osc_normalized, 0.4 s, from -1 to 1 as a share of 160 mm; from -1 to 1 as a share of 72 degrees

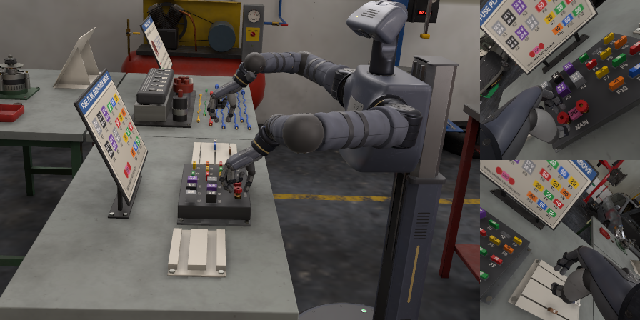R 480 -320 983, 0 0 -100, 100 -7 0, 23, tips 14 28 124, 24 66 125, 6 65 125, -10 40 66, -22 39 60. L 460 56 884, -1 -1 -100, -100 9 1, 30, tips 15 -24 125, 24 -69 125, 6 -69 125, -10 -40 66, -21 -39 60. Base. Camera 657 1616 1554, -12 -93 -35, -99 11 5

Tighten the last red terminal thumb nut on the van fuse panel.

[0.000, 0.000, 0.000, 0.000, 0.000, 0.000, 0.53, 0.000, 0.000, 0.000, 0.000, 0.000, 0.000, 0.000, 0.000, 0.000, 0.000, 0.000, 0.000, 0.000, 0.000, 0.000, 0.002, 0.002, 0.002, 0.000, -0.001, 0.631, 0.38, 0.000, 0.000, 0.000, 0.000, 0.000, 0.000, 0.000, 0.000, 0.000, 0.000, 0.000, 0.000, 0.000, 0.000, 0.000, 0.000, 0.000, 0.000]
